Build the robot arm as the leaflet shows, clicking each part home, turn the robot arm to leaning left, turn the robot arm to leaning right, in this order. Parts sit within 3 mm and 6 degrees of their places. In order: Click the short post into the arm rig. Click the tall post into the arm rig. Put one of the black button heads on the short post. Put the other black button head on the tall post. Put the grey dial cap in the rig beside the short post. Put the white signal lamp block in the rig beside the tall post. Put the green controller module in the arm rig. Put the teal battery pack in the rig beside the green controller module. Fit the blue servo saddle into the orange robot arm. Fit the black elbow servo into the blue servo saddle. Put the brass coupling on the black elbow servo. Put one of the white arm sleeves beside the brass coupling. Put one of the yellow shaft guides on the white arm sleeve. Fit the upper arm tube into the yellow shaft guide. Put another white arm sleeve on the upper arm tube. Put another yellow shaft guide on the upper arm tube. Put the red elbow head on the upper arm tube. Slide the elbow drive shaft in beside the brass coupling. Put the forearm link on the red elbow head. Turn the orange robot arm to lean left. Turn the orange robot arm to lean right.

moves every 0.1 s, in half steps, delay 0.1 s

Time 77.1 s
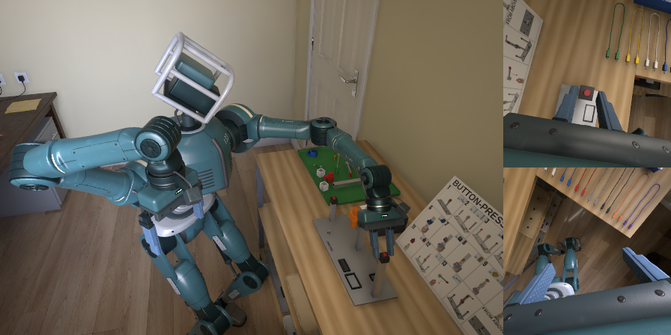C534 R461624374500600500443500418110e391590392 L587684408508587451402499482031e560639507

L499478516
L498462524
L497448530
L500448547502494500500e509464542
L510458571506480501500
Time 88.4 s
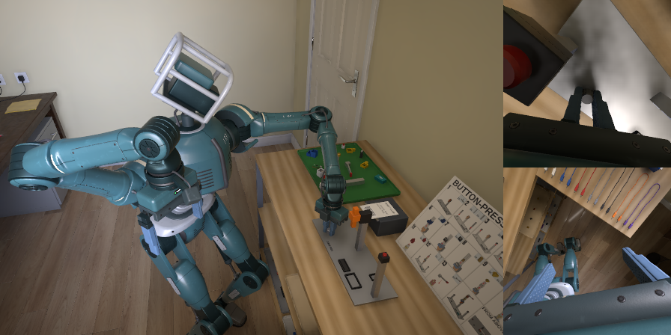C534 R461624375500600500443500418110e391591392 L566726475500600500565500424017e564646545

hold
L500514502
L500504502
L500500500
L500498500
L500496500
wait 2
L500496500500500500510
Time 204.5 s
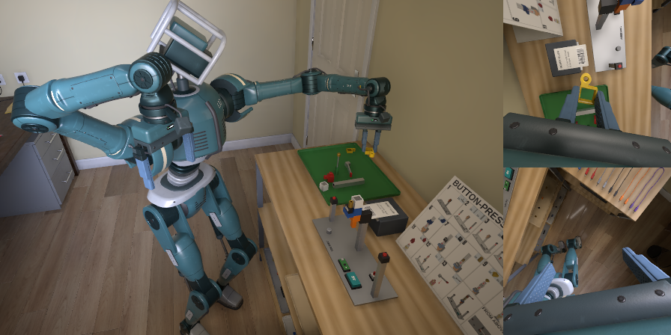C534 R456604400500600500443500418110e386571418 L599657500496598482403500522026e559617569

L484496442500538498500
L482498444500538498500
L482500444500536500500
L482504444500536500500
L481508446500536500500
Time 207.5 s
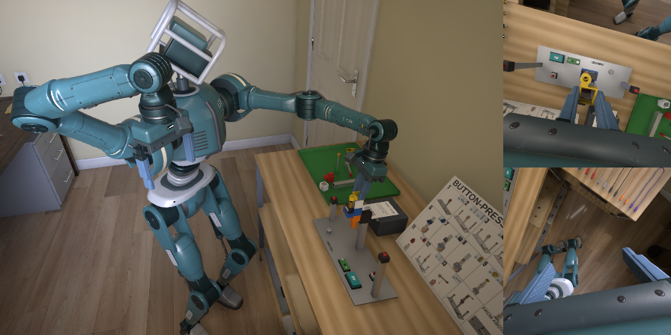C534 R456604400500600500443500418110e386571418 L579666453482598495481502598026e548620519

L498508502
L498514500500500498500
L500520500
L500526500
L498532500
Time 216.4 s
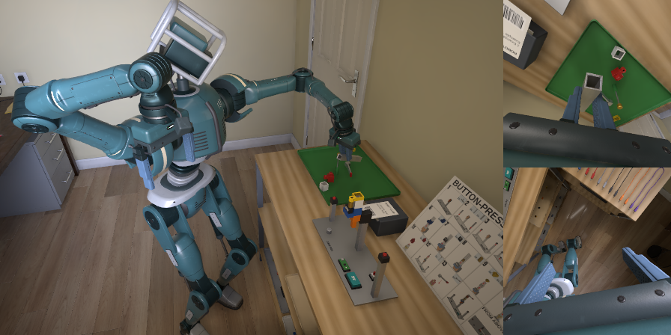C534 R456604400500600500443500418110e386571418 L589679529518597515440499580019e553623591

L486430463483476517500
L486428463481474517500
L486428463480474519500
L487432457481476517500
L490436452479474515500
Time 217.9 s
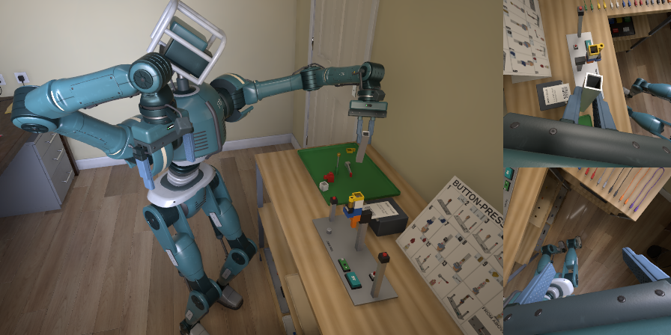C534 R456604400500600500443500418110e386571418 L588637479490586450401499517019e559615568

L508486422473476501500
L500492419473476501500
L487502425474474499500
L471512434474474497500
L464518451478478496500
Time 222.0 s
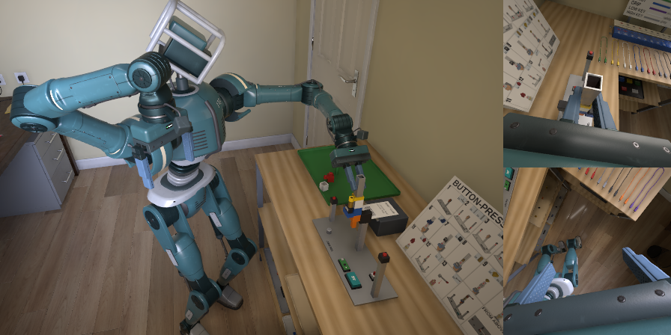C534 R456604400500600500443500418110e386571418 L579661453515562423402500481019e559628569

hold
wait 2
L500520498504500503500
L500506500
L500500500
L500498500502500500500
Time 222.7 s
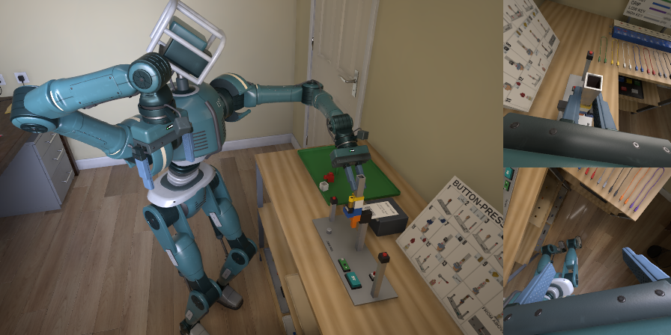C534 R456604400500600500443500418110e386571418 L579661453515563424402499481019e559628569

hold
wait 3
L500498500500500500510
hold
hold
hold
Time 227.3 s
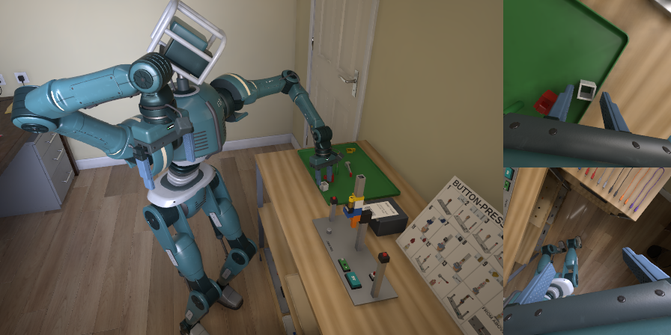C534 R456604400500600500443500418110e386571418 L574721543507599485411500454044e541631609

hold
L500504500
hold
L500500500500500500460
L500500500500500500460
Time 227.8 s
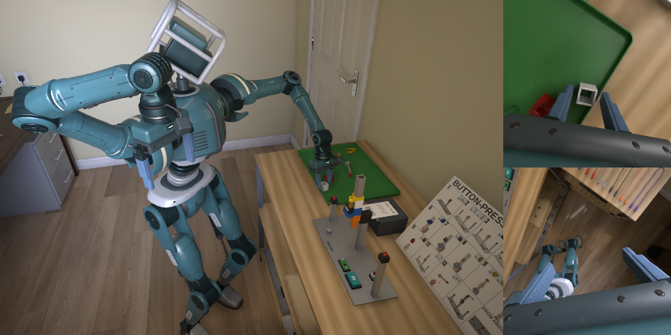C534 R456604400500600500443500418110e386571418 L574724543508599485411500454044e541632609

L500500500500500500460
hold
hold
hold
L500490500
L500470500
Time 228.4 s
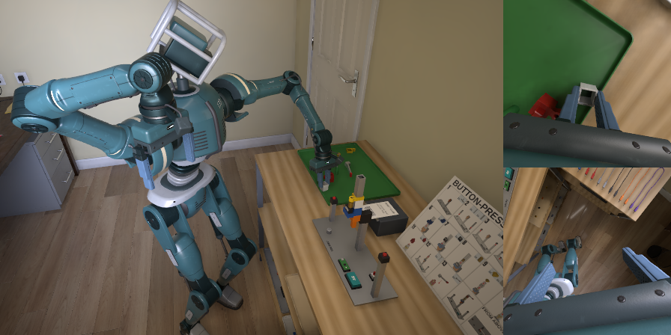C534 R456604400500600500443500418110e386571418 L574723543508599485411500454026e541632609

L500456500
L500452500
L500462500
L500482500
hold
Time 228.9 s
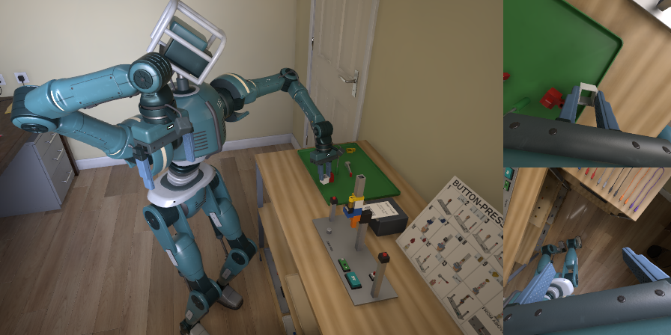C534 R456604400500600500443500418110e386571418 L574713543508599485411500454026e538629612

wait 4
L500502502
hold
hold
hold
L496478487
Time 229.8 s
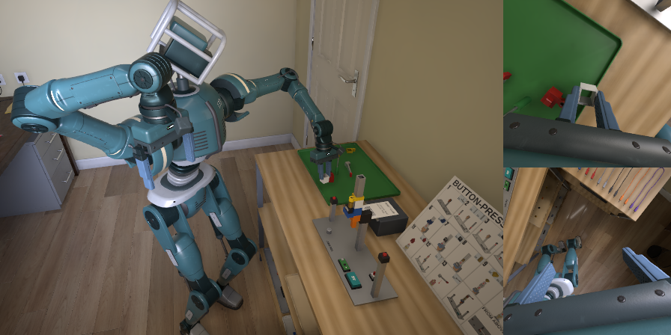C534 R456604400500600500443500418110e386571418 L574713543507599485411500454026e538629612

L493454470
L490434455500502500500
L487422447500504500500
L486414445500506498500
L484412444500508500500
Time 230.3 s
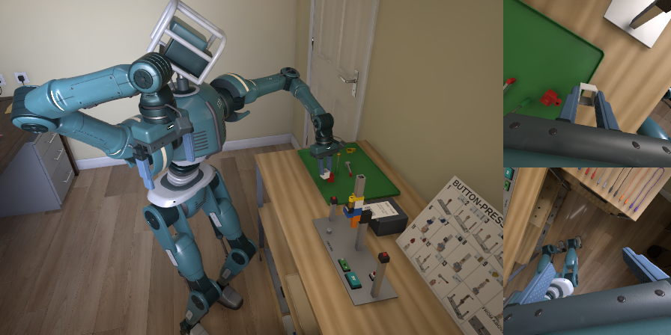C534 R456604400500600500443500418110e386571418 L572700534507599485411500455026e540628610

L484414444500510500500
L486414441500510500500
Re498500500 L489416439500508500500e531474453
L491418437498508500500
L498420433498510500500
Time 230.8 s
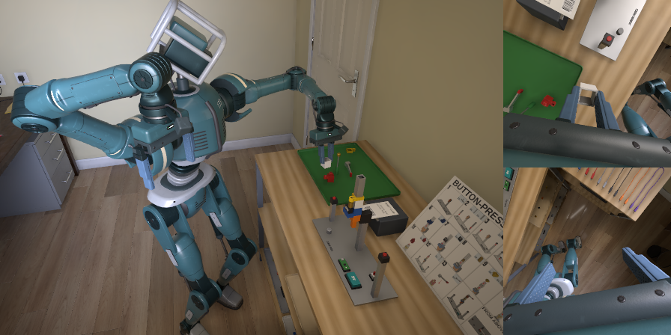C534 R456604400500600500443500418110e386571418 L568676518507599484407500463026e548623600

L507428426500510500500
L519436418500510500500
L523446415498508500500
L524452411498508500500
L524454409498510500500
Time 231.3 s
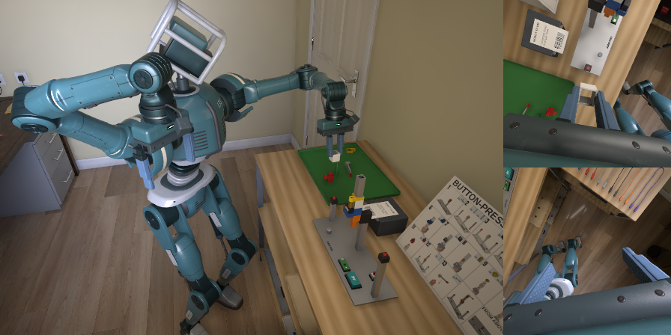C534 R456604400500600500443500418110e386571418 L571657497505598483404500471026e557617579

L521458406498510498500
L517460406498508498500
L515462405498508500500
L514464409498508500500
L511472427
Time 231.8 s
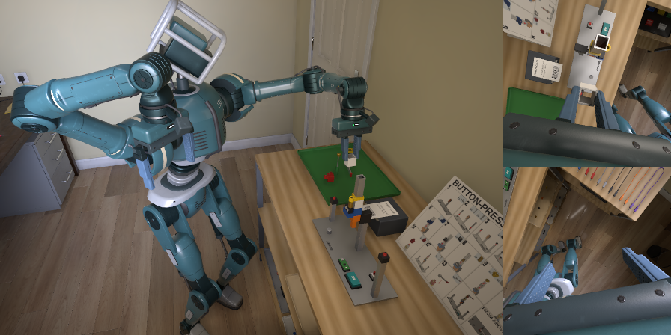C534 R456604400500600500443500418110e386571418 L576645471503598482402499480026e558610552

L507480448
L505490474
L503498492
hold
hold
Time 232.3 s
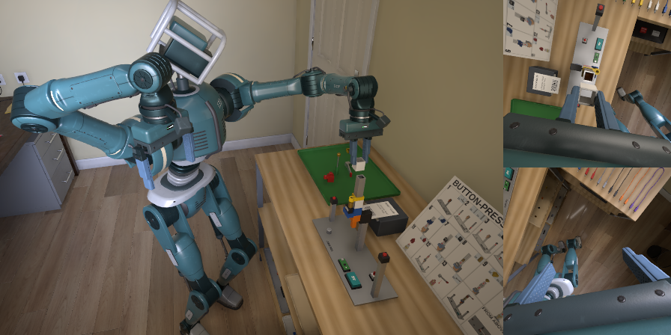C534 R456604400500600500443500418110e386571418 L578640459503598481402500481026e555607538

L502504486
L507506475
L505510472
L504512478
L502510488
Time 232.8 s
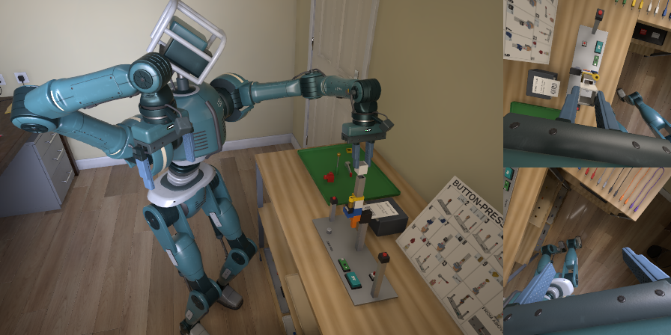C534 R456604400500600500443500418110e386571418 L579642455503598481402499482026e554607534

L503508496
hold
hold
hold
L498500498500498500500
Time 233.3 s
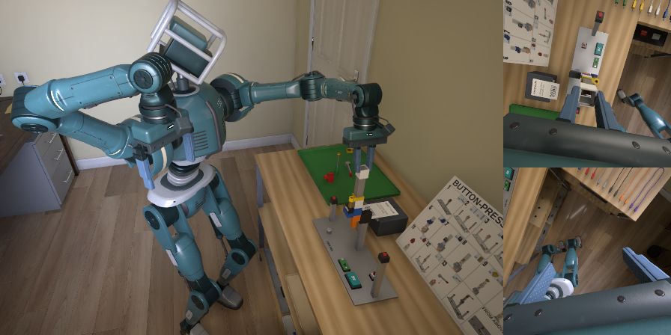C534 R456604400500600500443500418110e386571418 L579644454503598481402500481026e553608532

L496500497
L498502500
L500504500
L500508500
L500510500502500500500
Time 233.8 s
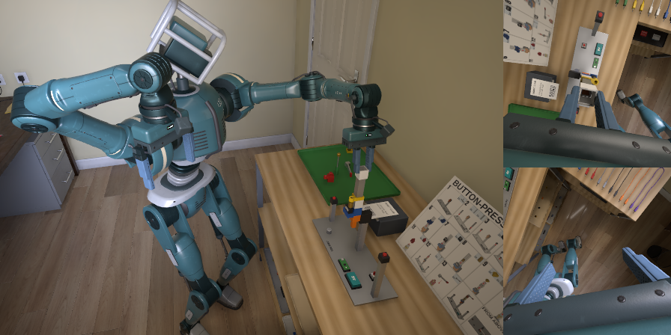C534 R456604400500600500443500418110e386571418 L579644453503598481402500481026e553608532

hold
hold
hold
L500516500
L500536498
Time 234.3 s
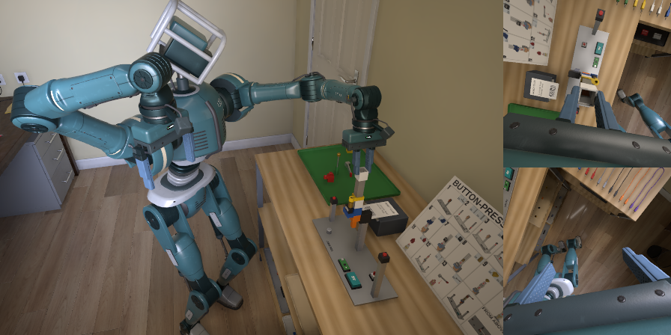C534 R456604400500600500443500418110e386571418 L579646453503598482402500481026e553610532

L500550498
L500552500
L500550500
L500542500
L500532500
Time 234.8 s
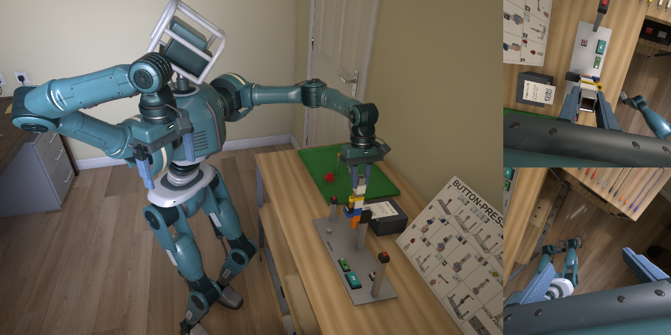C534 R456604400500600500443500418110e386571418 L579659453503598482402500481026e555615533

L500524498
L500526498
L500532498
hold
L500532498
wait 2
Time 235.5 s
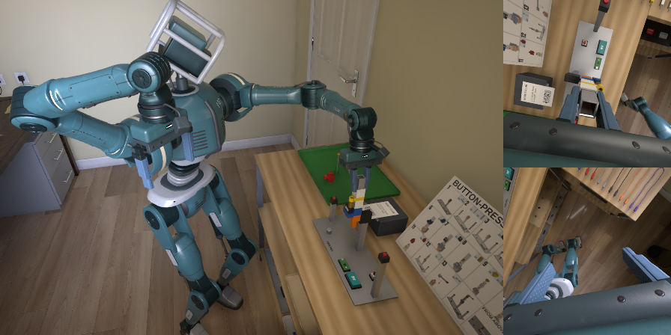C534 R455604400500600500443500418110e386571417 L579661453504598481402500480026e555617534

L500518500
L500506500
L500500500
L500498500500500500500
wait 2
L500498500500500500510
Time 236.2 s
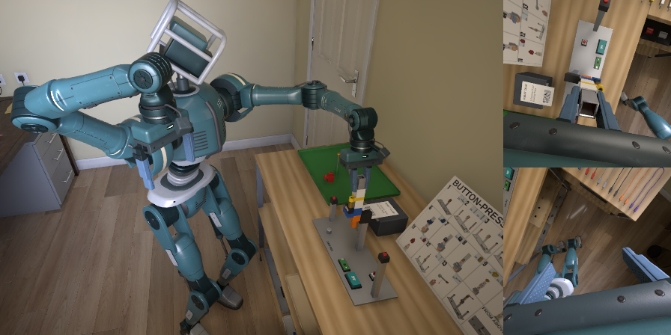C534 R456604400500600500443500418110e386571418 L579661453503598482402500480026e555617534

hold
hold
hold
L500490502e499488504
L497474504
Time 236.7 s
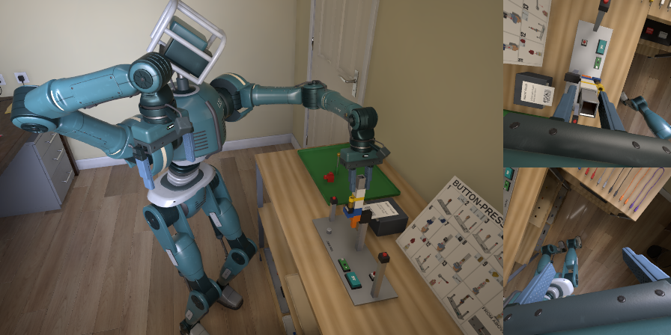C534 R456604400500600500443500418110e386571418 L579660453503598482402500480036e555617534

L497456508
L498442512
L503448531
L511468561
L519498585500498500508
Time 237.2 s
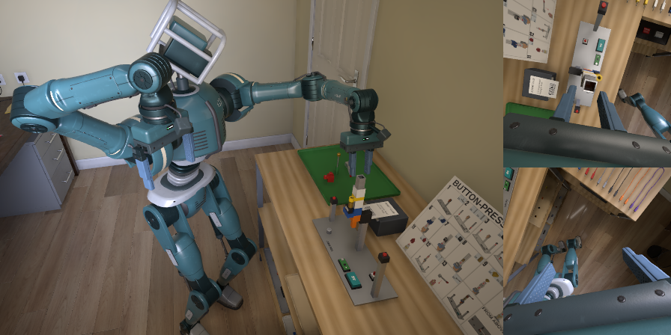C534 R456604400500600500443500418110e386571417 L579648458503598481402500480036e555610537

L522522595500496500500
L524538596502490500500
L525542596502478500500
L524544594500470500500
L524544596500468502500
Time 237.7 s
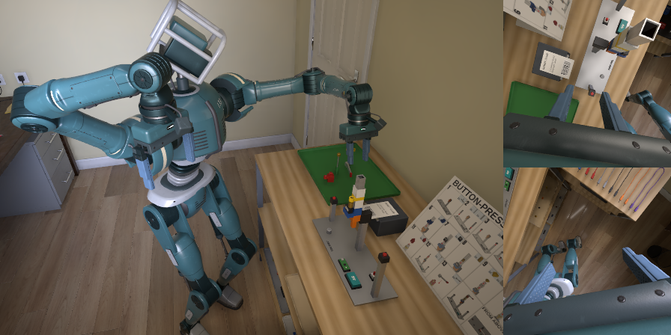C534 R456604400500600500443500418110e386571417 L586657487507598482406500465044e559616567

L524542594502470502500
L524542596502470500500
L524544596500470500500
L525544598500468500500
L524544596502468500500
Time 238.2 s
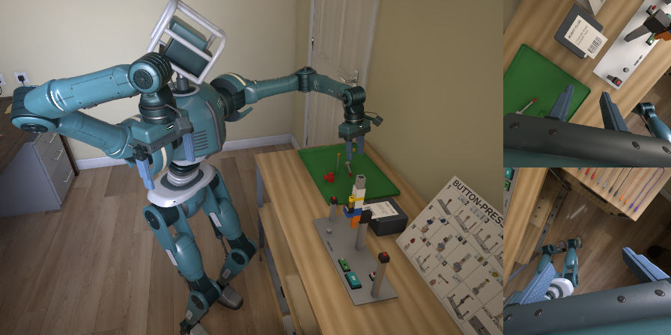C534 R456604400500600500443500418110e386571417 L592669514511598485420500439044e554622589

L524542596502470500500e469504561
L524542596500470500500
L524542594500468500500
L525544596500468500500
L525542596500470500500
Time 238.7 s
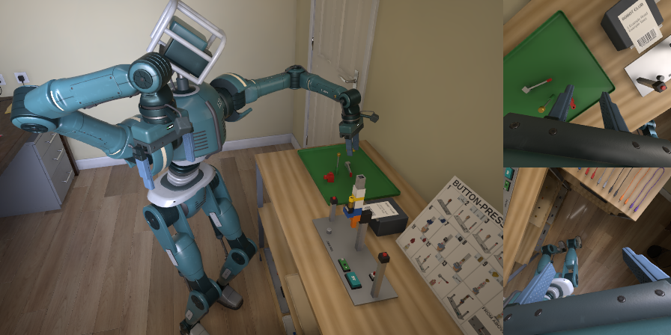C534 R456604400500600500443500418110e386571418 L598679537514598489440500420044e546624602

L525544598500470502500
L524542596500470502500
L523544598502468500500
L524544596502468500500
L525544596500468500500
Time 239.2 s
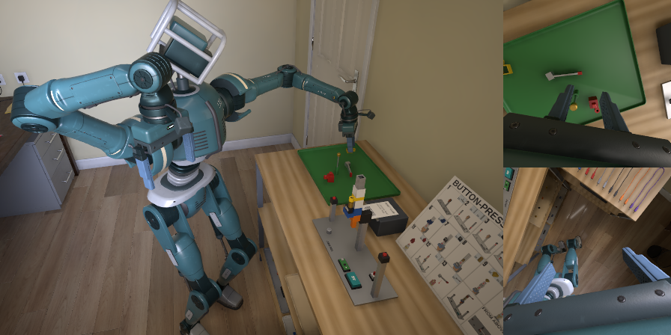C534 R456604400500600500443500418110e386571418 L605692567516599494468500405044e537626614

L525542596500468500500
L524542596500470500500
L524542596500470500500
L524542596502476500500
L524544596502486500500
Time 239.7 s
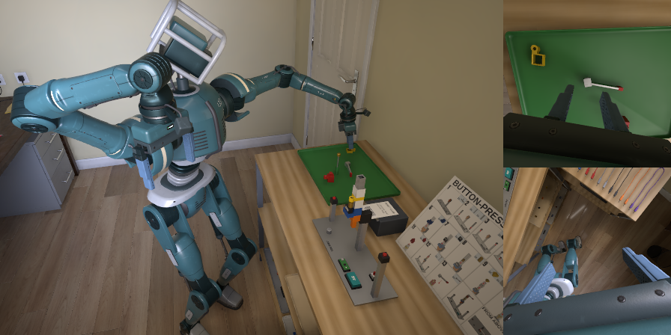C534 R456604400500600500443500418110e386571418 L611704594517599499496500400044e534627616

L522542593500494498500
L522540591
L520536579
L515528562
L509516538
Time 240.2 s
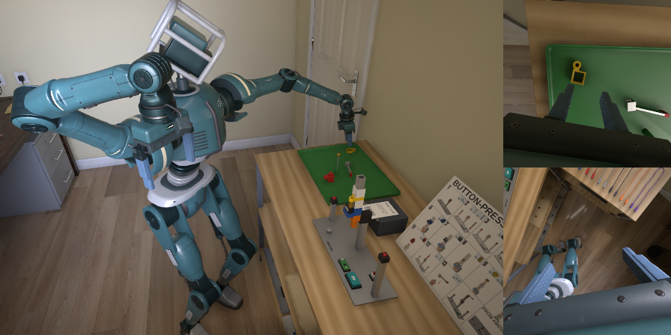C534 R456604400500600500443500418110e386571418 L617714616517598500498500400044e538631612

L505506517
hold
hold
L506524499
L511544498e524520468
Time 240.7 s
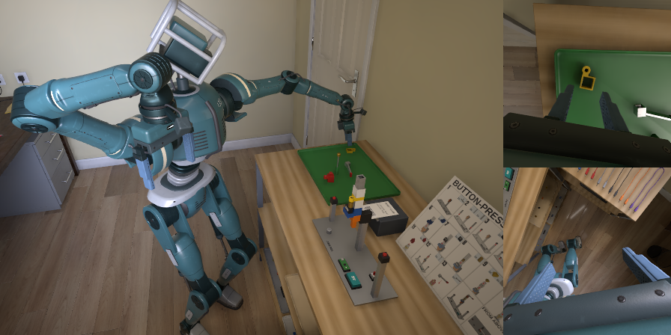C534 R456604400500600500443500418110e386571418 L618715619518598500498500400044e539632611

L509548497
L508536499
L504530501
L504522501
L502512498
